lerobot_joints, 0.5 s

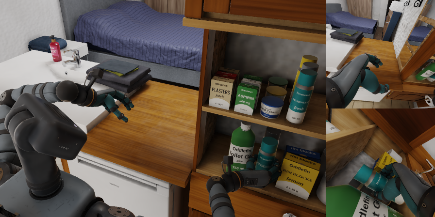R joints 57 75 -69 101 -13 -69 -172, 558 -483 110, 99 -12 -1, -12 -99 2, 51, tips 10 14 124, 21 79 126, 5 80 126, -11 80 122, -26 77 109. L joints 122 37 -74 117 81 -83 122, 415 -13 263, 23 -66 -72, -94 -35 1, 65, tips 15 -7 124, 24 -87 126, 6 -87 125, -10 -40 66, -21 -39 59. Torso joints 671. Camera -250 -459 777, 77 36 -53, 42 -91 0
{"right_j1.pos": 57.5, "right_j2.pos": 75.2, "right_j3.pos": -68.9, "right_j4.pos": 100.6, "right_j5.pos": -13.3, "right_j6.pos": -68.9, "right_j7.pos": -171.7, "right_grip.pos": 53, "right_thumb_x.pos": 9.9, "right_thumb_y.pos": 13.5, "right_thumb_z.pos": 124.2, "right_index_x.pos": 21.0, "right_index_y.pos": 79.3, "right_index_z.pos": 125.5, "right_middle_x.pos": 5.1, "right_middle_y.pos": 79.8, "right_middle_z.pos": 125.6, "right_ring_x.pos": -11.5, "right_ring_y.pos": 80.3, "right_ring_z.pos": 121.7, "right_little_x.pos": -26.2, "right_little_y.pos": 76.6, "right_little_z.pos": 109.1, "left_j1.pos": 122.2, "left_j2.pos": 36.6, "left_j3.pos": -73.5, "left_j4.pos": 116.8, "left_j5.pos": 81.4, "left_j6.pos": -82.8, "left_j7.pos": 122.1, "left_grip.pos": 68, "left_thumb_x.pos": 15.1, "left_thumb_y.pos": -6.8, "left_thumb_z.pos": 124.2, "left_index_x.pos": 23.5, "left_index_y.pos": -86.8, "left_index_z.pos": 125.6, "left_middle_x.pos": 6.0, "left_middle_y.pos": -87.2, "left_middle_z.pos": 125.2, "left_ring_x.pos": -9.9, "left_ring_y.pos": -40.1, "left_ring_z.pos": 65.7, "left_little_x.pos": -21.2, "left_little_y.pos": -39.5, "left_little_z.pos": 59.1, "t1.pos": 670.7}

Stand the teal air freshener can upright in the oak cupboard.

{"right_j1.pos": 57.4, "right_j2.pos": 75.2, "right_j3.pos": -68.9, "right_j4.pos": 100.5, "right_j5.pos": -13.4, "right_j6.pos": -68.8, "right_j7.pos": -171.6, "right_grip.pos": 70, "right_thumb_x.pos": 12.7, "right_thumb_y.pos": 5.5, "right_thumb_z.pos": 123.6, "right_index_x.pos": 21.0, "right_index_y.pos": 88.6, "right_index_z.pos": 125.5, "right_middle_x.pos": 4.6, "right_middle_y.pos": 88.5, "right_middle_z.pos": 125.6, "right_ring_x.pos": -11.5, "right_ring_y.pos": 89.1, "right_ring_z.pos": 121.7, "right_little_x.pos": -26.6, "right_little_y.pos": 84.9, "right_little_z.pos": 109.1, "left_j1.pos": 122.2, "left_j2.pos": 36.7, "left_j3.pos": -73.5, "left_j4.pos": 116.8, "left_j5.pos": 81.4, "left_j6.pos": -82.8, "left_j7.pos": 122.1, "left_grip.pos": 68, "left_thumb_x.pos": 15.1, "left_thumb_y.pos": -6.7, "left_thumb_z.pos": 124.2, "left_index_x.pos": 23.5, "left_index_y.pos": -87.2, "left_index_z.pos": 125.7, "left_middle_x.pos": 6.1, "left_middle_y.pos": -87.2, "left_middle_z.pos": 125.2, "left_ring_x.pos": -10.0, "left_ring_y.pos": -40.0, "left_ring_z.pos": 65.8, "left_little_x.pos": -20.9, "left_little_y.pos": -39.5, "left_little_z.pos": 59.3, "t1.pos": 670.7}
